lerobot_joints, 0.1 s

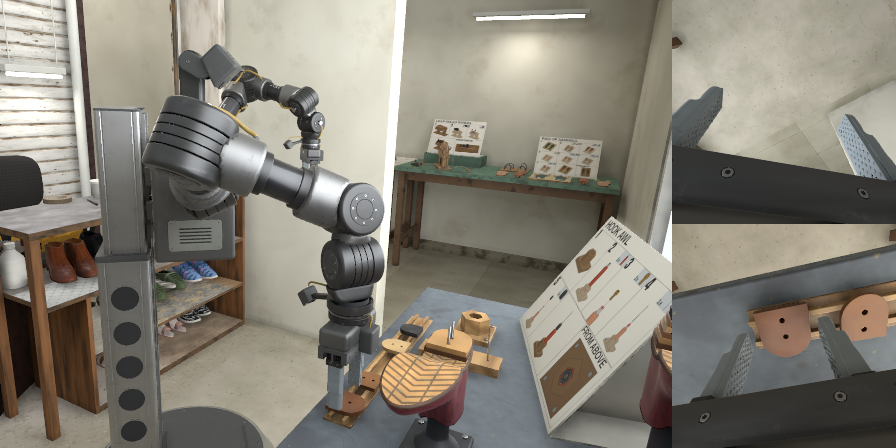R joints 25 113 -45 113 -65 12 145, 256 -641 841, 0 0 -100, 68 73 0, 63. L joints -32 135 40 116 -71 32 149, 446 384 988, 0 0 -100, 0 100 0, 110. Torso joints 602. Base. Camera 24 -1283 1281, 29 92 -25, 96 -29 4
{"right_j1.pos": 24.9, "right_j2.pos": 113.3, "right_j3.pos": -45.3, "right_j4.pos": 112.9, "right_j5.pos": -65.0, "right_j6.pos": 12.2, "right_j7.pos": 144.6, "right_grip.pos": 57, "left_j1.pos": -32.2, "left_j2.pos": 134.7, "left_j3.pos": 39.6, "left_j4.pos": 115.8, "left_j5.pos": -70.6, "left_j6.pos": 31.6, "left_j7.pos": 148.5, "left_grip.pos": 100, "t1.pos": 602.4, "forward.pos": 0.0, "left.pos": 0.0, "turn_left.pos": 0.0}

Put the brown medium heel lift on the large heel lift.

{"right_j1.pos": 24.8, "right_j2.pos": 111.9, "right_j3.pos": -46.7, "right_j4.pos": 112.3, "right_j5.pos": -64.0, "right_j6.pos": 10.8, "right_j7.pos": 145.7, "right_grip.pos": 57, "left_j1.pos": -32.3, "left_j2.pos": 134.7, "left_j3.pos": 39.6, "left_j4.pos": 115.8, "left_j5.pos": -70.6, "left_j6.pos": 31.6, "left_j7.pos": 148.5, "left_grip.pos": 100, "t1.pos": 602.4, "forward.pos": 0.0, "left.pos": 0.0, "turn_left.pos": 0.0}
